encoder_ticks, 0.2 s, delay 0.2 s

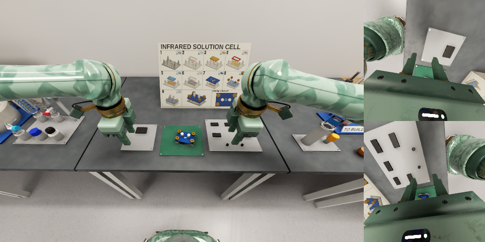R joints 96 46 -80 122 127 -118 26, 441 -174 105, 2 1 -100, -100 2 -2, 41. L joints 114 47 -102 123 125 -99 14, 434 182 106, 0 -1 -100, 100 -1 0, 40. Torso joints 230. Base. Head 1 49. Camera 192 0 460, 66 1 -75, 1 -100 0
3138,2568,1132,3433,3491,709,2348,41,3345,2588,893,3446,3470,919,2213,40,230,0,0,2048,2054,2603

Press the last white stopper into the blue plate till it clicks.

3134,2610,1138,3453,3499,702,2314,41,3345,2587,892,3445,3470,918,2213,40,230,0,0,2048,2054,2602
